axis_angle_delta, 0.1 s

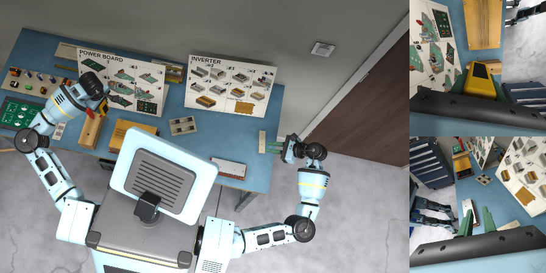R 501 -406 261, 11 81 -57, 99 -12 1, 21. L 510 339 287, 0 2 -100, -95 31 0, 42. Base. Camera -60 -144 1738, 35 1 -94, 20 -98 6

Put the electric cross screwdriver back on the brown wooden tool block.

right position: 0.0 0.0 0.0
left position: -1.0 1.4 0.3; rotation: 0.00 0.00 -1.00 9.0; gripper: 3.2
